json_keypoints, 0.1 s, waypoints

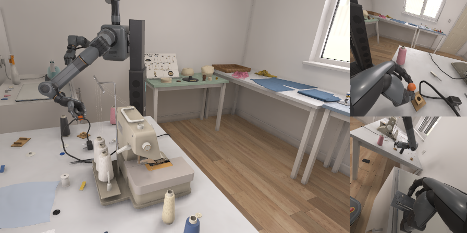R 379 70 949, -1 0 -100, 3 100 0, 23, tips 17 19 108, 26 72 109, 6 44 70, -13 41 62. L 79 722 826, -46 57 -68, 68 72 15, 6, tips 16 -30 123, 25 -62 124, 6 -45 64, -14 -42 56. Base. Camera -392 1808 1312, -2 -92 -38, -100 0 6
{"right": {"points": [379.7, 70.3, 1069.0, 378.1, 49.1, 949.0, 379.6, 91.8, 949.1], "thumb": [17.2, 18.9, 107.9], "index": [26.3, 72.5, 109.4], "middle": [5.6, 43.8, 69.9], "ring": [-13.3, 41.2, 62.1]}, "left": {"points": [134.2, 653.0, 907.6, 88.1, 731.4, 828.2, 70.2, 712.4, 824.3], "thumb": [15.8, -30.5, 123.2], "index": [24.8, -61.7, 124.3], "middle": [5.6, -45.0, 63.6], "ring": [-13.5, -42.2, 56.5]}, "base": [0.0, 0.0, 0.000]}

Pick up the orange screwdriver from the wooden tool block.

{"right": {"points": [379.1, 69.5, 1069.3, 378.2, 55.8, 949.3, 379.2, 83.9, 949.4], "thumb": [18.1, 22.4, 107.0], "index": [26.3, 69.1, 108.2], "middle": [5.6, 43.8, 69.8], "ring": [-13.2, 40.7, 62.4]}, "left": {"points": [139.4, 640.1, 928.5, 91.2, 716.1, 848.5, 77.5, 701.8, 845.6], "thumb": [18.0, -41.0, 120.5], "index": [24.0, -51.3, 121.0], "ring": [-13.3, -41.4, 56.9]}, "base": [0.1, 0.0, 0.000]}
